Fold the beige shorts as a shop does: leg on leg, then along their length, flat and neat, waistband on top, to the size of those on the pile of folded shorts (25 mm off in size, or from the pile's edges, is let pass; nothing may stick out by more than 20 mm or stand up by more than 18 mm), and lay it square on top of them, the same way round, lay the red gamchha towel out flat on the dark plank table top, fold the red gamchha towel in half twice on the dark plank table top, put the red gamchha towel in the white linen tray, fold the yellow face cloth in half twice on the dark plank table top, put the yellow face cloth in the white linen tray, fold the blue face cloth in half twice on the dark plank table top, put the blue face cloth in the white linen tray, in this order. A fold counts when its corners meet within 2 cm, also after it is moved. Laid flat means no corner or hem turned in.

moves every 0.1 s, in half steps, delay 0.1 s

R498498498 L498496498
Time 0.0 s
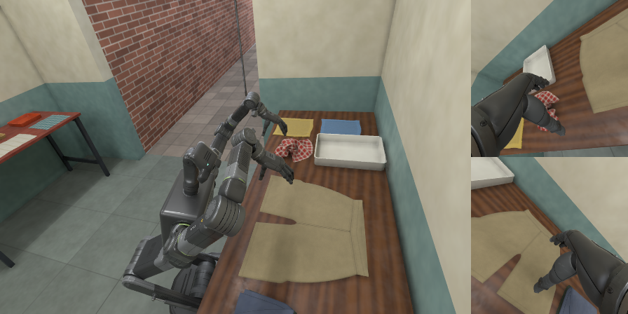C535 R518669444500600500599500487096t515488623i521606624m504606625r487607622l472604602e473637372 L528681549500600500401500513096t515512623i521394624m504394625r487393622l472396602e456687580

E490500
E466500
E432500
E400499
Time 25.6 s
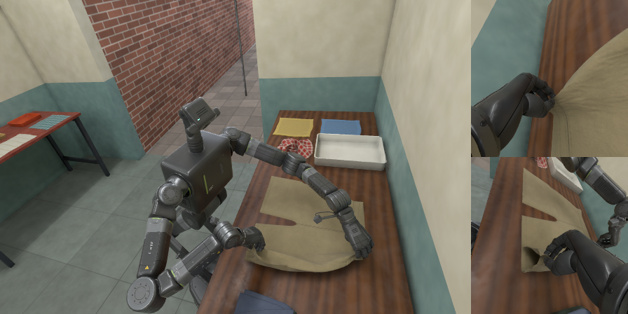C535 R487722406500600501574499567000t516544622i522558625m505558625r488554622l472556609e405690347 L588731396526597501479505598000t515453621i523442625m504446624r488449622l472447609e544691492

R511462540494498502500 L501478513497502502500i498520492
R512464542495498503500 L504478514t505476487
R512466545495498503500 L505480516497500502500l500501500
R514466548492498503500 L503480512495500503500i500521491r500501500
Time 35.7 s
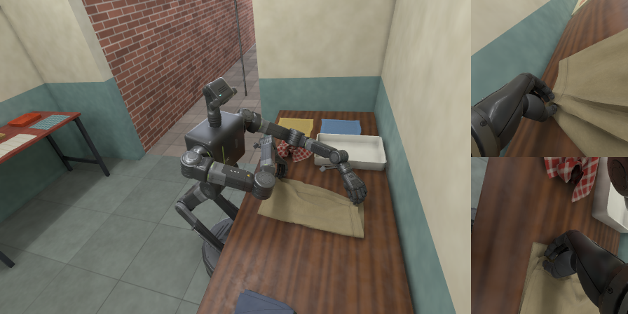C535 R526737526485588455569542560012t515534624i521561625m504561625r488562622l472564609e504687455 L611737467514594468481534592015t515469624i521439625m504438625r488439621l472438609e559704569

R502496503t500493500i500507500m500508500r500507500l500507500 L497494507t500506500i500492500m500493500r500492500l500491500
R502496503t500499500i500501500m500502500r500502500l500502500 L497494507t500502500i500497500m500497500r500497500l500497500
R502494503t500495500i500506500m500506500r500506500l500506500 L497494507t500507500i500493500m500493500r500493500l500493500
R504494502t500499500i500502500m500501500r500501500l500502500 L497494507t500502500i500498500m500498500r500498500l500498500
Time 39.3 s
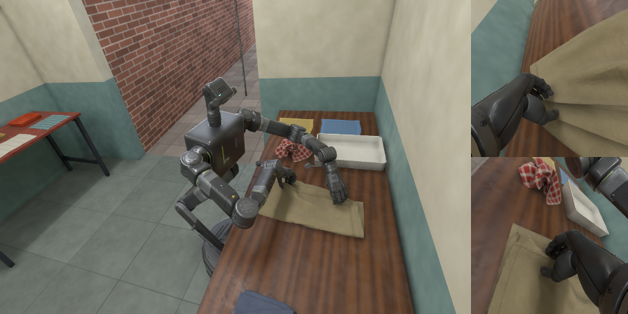C535 R535738509505600499564498576033t515523625i521571625m504571626r488572622l472574609e483689420 L590738473514599497496503600033t515478625i521429626m504429626r488428622l472426609e562699572

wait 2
R497498499
R497500499 L497500499
R497502499
R497504499 L498502501
L500502500
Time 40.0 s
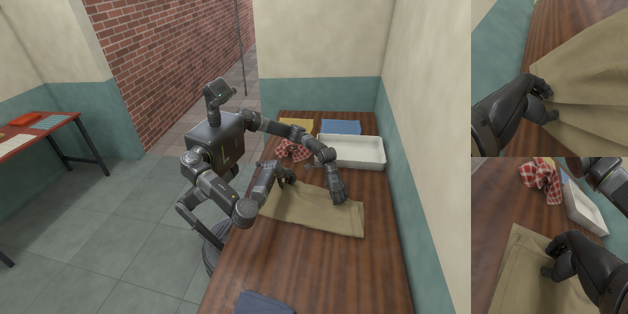C535 R535738509505600499564498576034t515523624i521571625m504571626r488572622l472574609e483690420 L590738473514599497496503600034t515478625i521429626m504429626r488428622l472426609e561699572

R499502498 L500502500
R499502498 L497502499
R497504499 L497502499
L497502499
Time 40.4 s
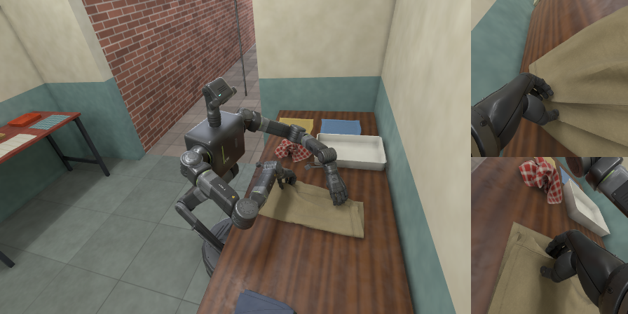C535 R535739509505600499564498576033t515523624i521571625m504571626r488572622l472574609e483690420 L590739473514599497496503600034t515478625i521429626m504429626r488428622l472426609e561700572

R498502501 L499502498
hold
hold
L498498501
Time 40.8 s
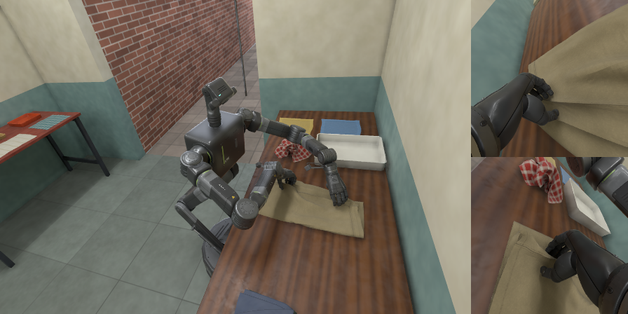C535 R535740509505600498564498576034t515523624i521571625m504571626r488572622l472574609e483690420 L590740473514599497496503600034t515478625i521429626m504429626r488428622l472426609e561700572

R497498499
hold
Ri500499500m500499500r500497500l500497500 Lt500499500i500501500m500501500r500502500l500503500
R497500499t501506499i500497499m500498499r500493500l500493500 L497500499t500494499i500503499m500502499r500507500l500507500
R499502498t501511498i500494499m500496499 Lt501489498i500506499m500503499
R499504498t501513497i500493499m500496499 L497502499t501488497i500506499m500504499
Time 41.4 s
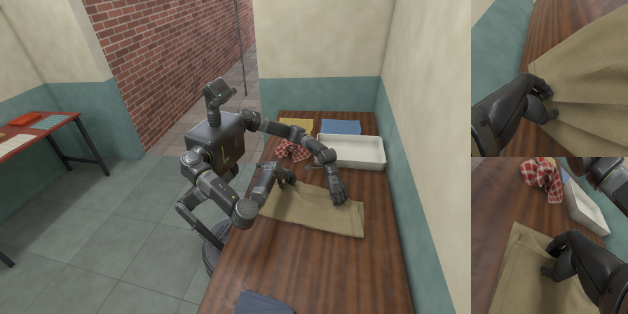C535 R535740509505600498564498576029t515526624i521569625m504570625r488567622l472569609e483691420 L590740473514599497496503600028t515474624i521431625m504430625r488433622l472431609e561700572

Rr500498500l500498500 L499502498t500493498r500502500l500502500
R497502499t500502500i500498500m500498500r500497500l500498500 L500502500t500499500i500501500r500502500l500502500
R497502499t500498501l500497500 L498502501t499503501l500502500
R497502499t499496501i500501500r500497500 L498502501t499504501r500502500l500502500
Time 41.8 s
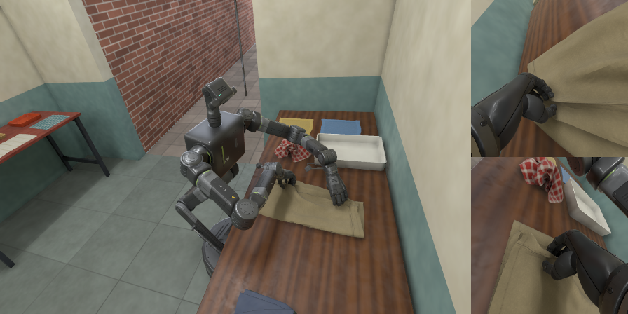C535 R535741509505600498564498576015t516535622i521563624m504566625r488563622l472566609e483691420 L590741473514599497496503600016t516466622i521436624m504433625r488437622l472434609e561700572

R497502499t499497501l500498500 Lt500504501i500499500
R497502499t499497501 L499502498
Rt500497501i500501501 Li500499501m500500501
Rt500497501 Lt500503501
Rt500497501 L498502501t500502501
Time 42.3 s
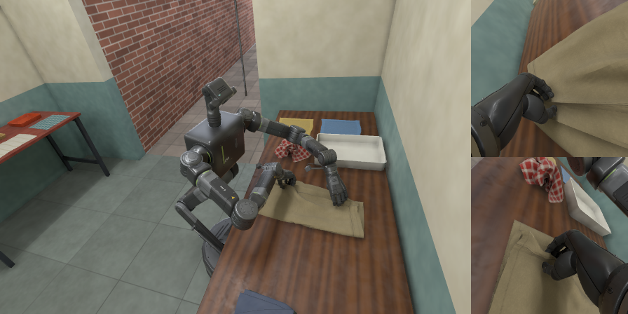C535 R535741509505600499564498576018t515532623i521564625m504566625r488561622l472563609e483691420 L590741473514599497496504600019t515469623i521436625m504433625r488438622l472436609e561700572

Rt500496501i500502500r500501500l500501500 Li500499500m500501500r500501500l500501500
Rt500497501m500499501r500505500l500504500 Lt500499500i500501500
Ri500502501 L498502501t500495499i500502499m500503499r500501500l500501500
Rt500499501i500500501m500498500r500501500l500501500 Lt501491498i500505499m500504499
Rt500503499r500496500l500496500 Lt502482494i500509497m500506498r500501500l500501500
Rt501515496i500494498m500495498r500495500l500495500 Lt502480492i499511497m500506498
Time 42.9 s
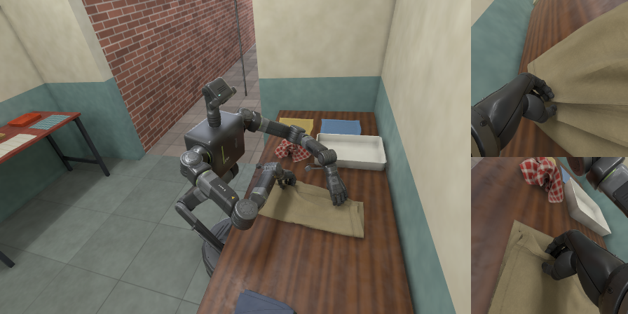C535 R535741509505600499564498576018t515531624i521563625m504565626r488565622l472567609e483691420 L590741473514599497496504600013t515465623i521438624m504436625r488439622l472437609e561700572

Rt502523492i500489496m500493497r500496500 Lt501487495r500502500l500502500
Rt502516494i500492497m500495498 Lt501494498i500506499r500502500l500502500
Rt501506498i500496499m500498500r500498500l500498500 L498500501t500498500i500504499m500502500r500502500l500502500
Rt501500500i500498500m500500501 Lt500501501i500502500r500502500l501502500
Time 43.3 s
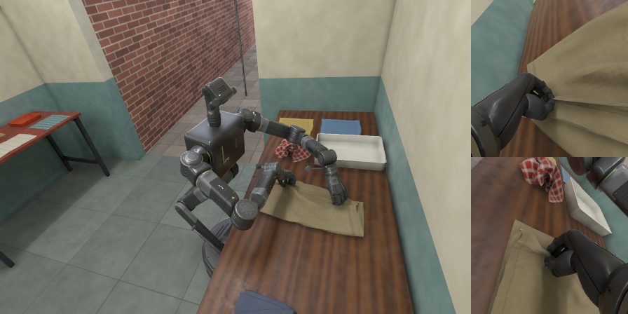C535 R535741509505600499564498576000t516545620i521559623m504559623r488560622l472562609e483691420 L590741473514599497496504600000t516456620i521442624m504440624r488442621l472439609e561700572

R498500501t500497501i500499500r500498500 L498502501t500503502i500501500m500501501r500502500l501502500
Rt500496502i500500501r500498500l501498500 Lt500505502l500502500
Rt500495502i500501501m500501501 Lt500505502i500499501
Rt500497502 Lr500501500l500501500
Rt500499501i500501500m500500501r500499500l500499500 Lt499504501r500499500l500499500
Rt500501500i500499500 Lt499504502r500497500l500497500
Rt501507497i500496499m500497499r500499500l500499500 Lt500499500r500501500l500501500
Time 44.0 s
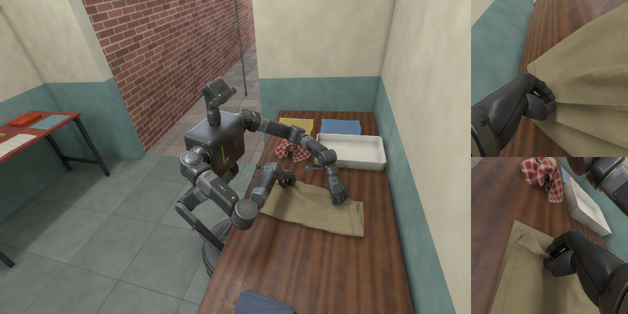C535 R535741509505600499564498576003t516540623i521558624m504559625r488556622l473558609e483691420 L590741473514599497496504600005t515462623i521443624m504440625r488443621l472442609e561700572

Rt501510497i500495499m500497499r500499500 Lt501493498i500503499m500502499
Rt501508498l500499500 L498502501t501490497i500505499m500504499r500503500l500503500
R497502499t501510496i499494498m500498499r500499500 Lt501490496i500505498
Rt502517492i499489496m500495498r500498500l500498500 Lt502483493i500509497m501506498
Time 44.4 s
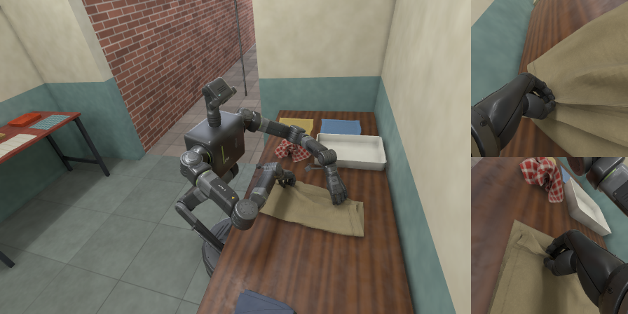C535 R535741509505600499564498576000t516543622i521558625m504557624r488555622l472557609e483691420 L590741473514599497496504600000t516458622i521444624m504442625r488446621l472443609e561700572

Rt503521490i499487495m501494498 Lt503478489i499513495m501507497r500501500l500501500
Rt504524488i499485494m501493498 Lt503475487i499515494m501508496
R499500498t504525486i499484493 Lt503475486i499516493m500509496
Rt504526486i500483493m500493497r500499500l500499500 Ll500501500
R500500500 Lt504475486r500501500
hold
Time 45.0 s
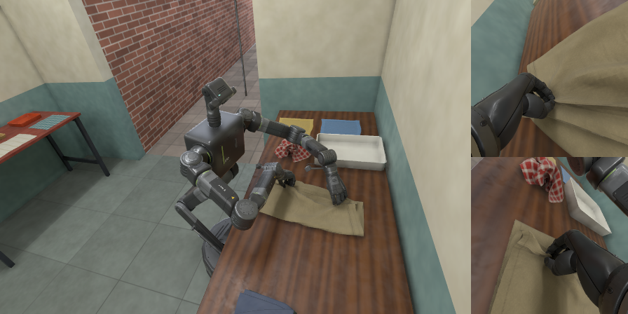C535 R535741509505600499564498576000t515545622i520558624m504555624r488553622l472555609e483691420 L590741473514599497496504600000t515455622i520444624m504443624r488447621l472444609e561700572

Rm500492497r500499500
Ri498483493
Ri498482493l500499500
Rt504526486
R497502499t504526486r500499500
Rl500499500
R498498501i499481492m501493496 L499498503
R500490504t504527485 L503490505
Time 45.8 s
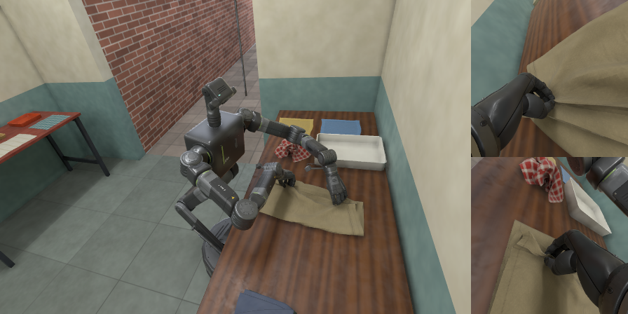C535 R535741509505600499564498576000t515545622i520557625m503554624r488552622l472553609e483691420 L590741473514599497496504600000t515455621i520444624m504443624r488448621l472445609e561700572

R501478509 L505476508
R501464513 L506464510i500517493
R502460515t505526486 L506460513m501508497
R502466515 L507466515
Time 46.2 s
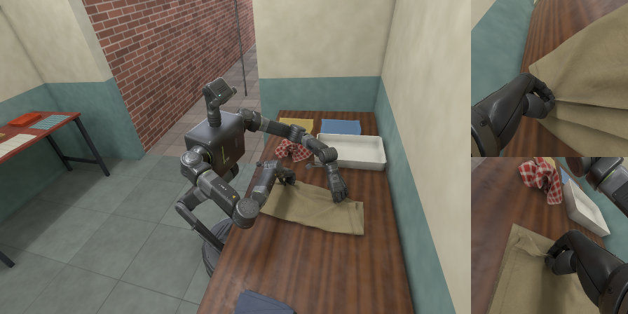C535 R536738510505600498565498576000t514546622i516558625m503554624r488551622l472553609e484690421 L591738474514599497496503600000t516455621i520444624m504444624r488448621l472445609e562699573

R502478515 L507476515t503476487l500501500
R502488515498500501500 L507488515t503475487
R502494515 L506494513498500501500
R502498515496500500500 L507498515497500502500m500507497r500501500
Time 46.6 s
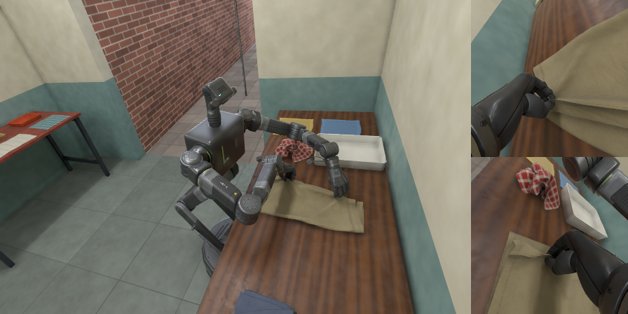C535 R537733513505600498564498576000t514546622i516558625m503554624r488551622l472553609e487688423 L593733477514599497496503600000t516454621i522443625m504445624r488448621l472446609e562697575

R502500515494500502500 L507498515496500500500i498519492l501501500
R502500515492500503500 L507500515494500502500t503475486m501508496
R502500515492500503500 L506500513492500503500m501507497
R502500515489500502500 L507500515490500504500r500501500l500501500
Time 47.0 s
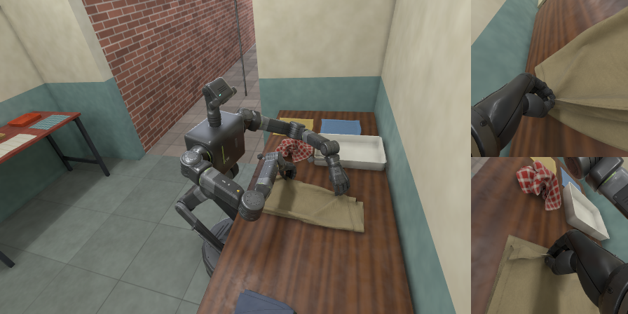C535 R538733516503600494564502576000t514546622i516558625m503554624r488551622l472553609e491687427 L595733480513599494496506600000t516453621i522443625m504446624r488449621l473447609e562697578

R504502517488500503500 L507500515490500504500
R504502517486500504500 L505502516489500505500
R504504517484500505500 L505504516486500504500
R504504517483500506500 L505506516486500504500
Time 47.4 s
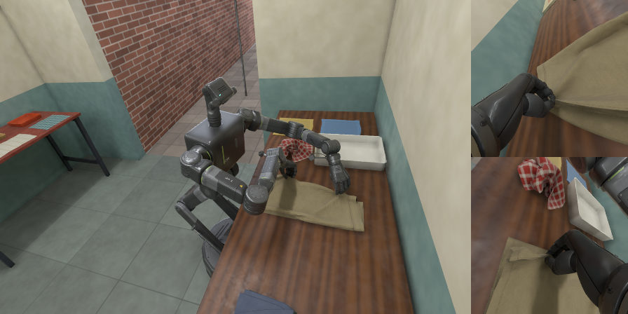C535 R539734519501599486564510576000t515546622i516558625m503554624r488551622l472553609e496684433 L596734483510599488496513599000t516454622i522443625m504447624r488450621l473448609e561699582

R505506518483500506500 L505506516484500505500
R504508517483498506500 L505508516484500505500
R502510515483498506500e520502546 L507508515484500505500
R503508512484500505500e514512541 L504508510489500505500
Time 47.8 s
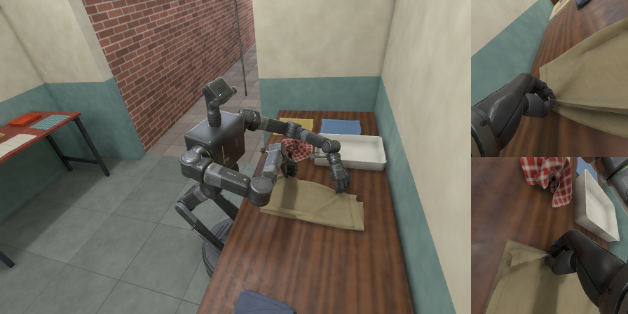C535 R540736522497597475563522574000t515546622i516558625m503554624r488551622l472553609e501682441 L598736486507597477496523597000t516454622i522443625m504447624r488450621l473448609e558701587

R501504509489500502500e508514528 L502504506492500503500
hold
hold
hold
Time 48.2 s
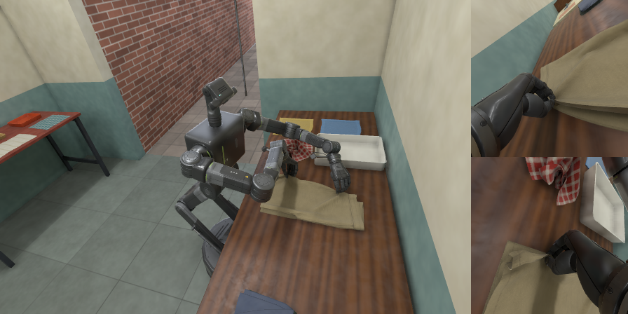C535 R541737523494594467562529572000t515546622i516558625m503554624r488551622l472553609e503683447 L599737487505596471495529596000t516454622i522443625m504447624r488450621l473448609e557703589

hold
hold
R496488498 L498490497
R497476495 L497482492
R496460490 L497472488
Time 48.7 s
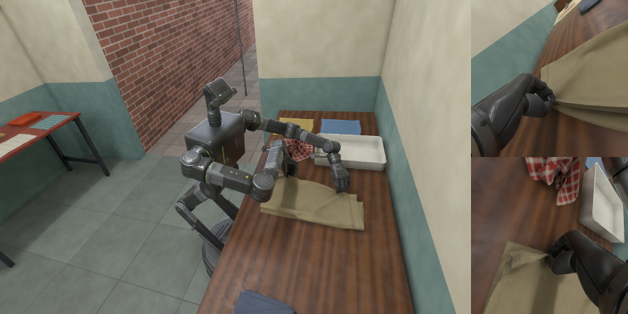C535 R540736523495594467562529573000t515546622i516558625m503554624r488551622l472553609e503683447 L599736487505596471495529596000t516454622i522443625m504447624r488450621l473448609e557703589

R494452487 L496466483
R493446485 L495460482
R495446484 L494460480
R494448483e502456485 L497462481
